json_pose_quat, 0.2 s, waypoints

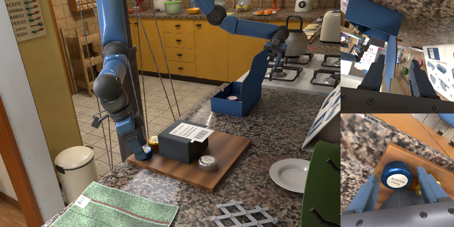R 371 -481 45, 24 20 -95, -62 78 1, 69. L 544 224 128, 6 -92 -39, 99 12 -11, 44. Base. Camera 921 -1085 542, -52 74 -43, 83 55 -8
{"right": {"position": [0.371, -0.481, 0.045], "rotation": [0.146, -0.325, 0.933, 0.055], "gripper": 0.069}, "left": {"position": [0.544, 0.224, 0.128], "rotation": [0.380, 0.529, 0.644, -0.401], "gripper": 0.044}, "base": [0.000, 0.000, 0.000]}

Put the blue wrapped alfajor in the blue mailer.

{"right": {"position": [0.373, -0.479, 0.036], "gripper": 0.066}, "left": {"position": [0.544, 0.225, 0.127]}}
